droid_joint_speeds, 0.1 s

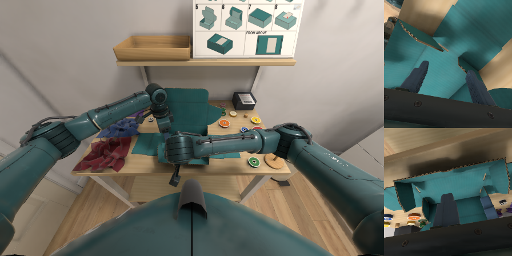R joints 66 11 -88 115 36 -103 98, 390 27 100, 52 -1 -85, 1 100 0, 0. L joints 67 27 -72 85 72 -96 -16, 497 120 81, -5 -2 -100, 93 35 -6, 69. Torso joints 378. Base. Head 0 46. Camera 108 0 527, 70 0 -72, 0 -100 0

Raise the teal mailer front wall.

[-0.18, -0.42, -0.22, -0.09, -0.14, -0.15, 0.28, 1.00, 0.00, 0.00, 0.00, 0.00, 0.00, 0.00, 0.00, 0.37, -0.002, 0.000, 0.000, 0.00, 0.00, 0.00]
